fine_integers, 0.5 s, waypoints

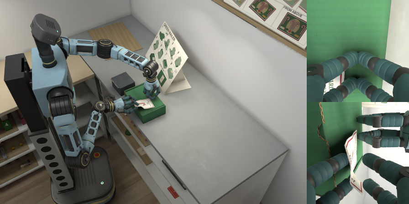R 437 -62 114, 94 14 -31, 31 4 95, 14, tips 19 -17 131, 19 13 131, -19 14 131, -19 -13 131. L 553 -4 89, 0 -1 -100, 97 22 0, 0, tips 19 6 130, 19 -6 130, -19 -7 130, -19 5 130. Base. Camera 237 -1227 1394, 17 66 -73, 96 -28 -2
43717,-6170,11443,13482,15627,11395,1419,1862,-1734,13081,1857,1305,13059,-1857,1382,13054,-1857,-1330,13103,55320,-381,8898,19580,24549,-90,0,1864,591,12978,1857,-578,13018,-1857,-721,12983,-1857,486,12950,0,0,0

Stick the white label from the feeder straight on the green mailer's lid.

44603,-15298,13595,14415,12416,10116,1356,1855,-1712,13075,1857,1314,13055,-1857,1363,13046,-1857,-1328,13068,55315,-409,8858,19578,24548,-82,0,1864,-1650,11472,1857,2807,10398,-1857,2501,10542,-1857,-2685,10434,-5,-3,-4
